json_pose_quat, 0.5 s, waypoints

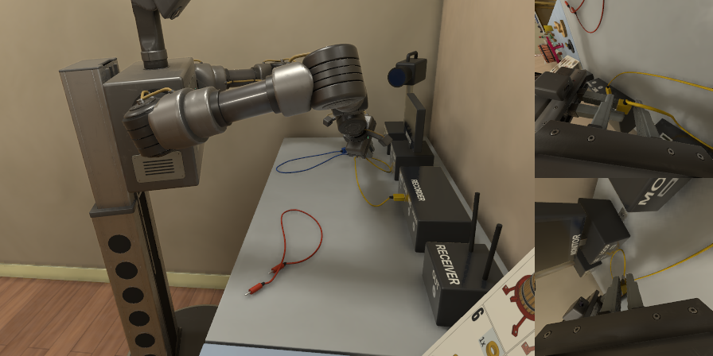R 620 -14 961, 46 54 -71, -45 -54 -71, 11. L 608 5 958, -2 -79 -61, 46 54 -71, 36. Base. Camera 239 -1078 1391, 6 91 -41, 99 -10 -7
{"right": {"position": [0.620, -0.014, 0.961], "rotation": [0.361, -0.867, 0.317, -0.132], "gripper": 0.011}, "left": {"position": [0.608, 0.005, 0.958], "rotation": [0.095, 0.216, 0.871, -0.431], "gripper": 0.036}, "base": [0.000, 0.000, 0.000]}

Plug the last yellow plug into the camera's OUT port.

{"right": {"gripper": 0.000}, "left": {"position": [0.607, 0.005, 0.958], "rotation": [0.099, 0.216, 0.871, -0.430], "gripper": 0.000}}
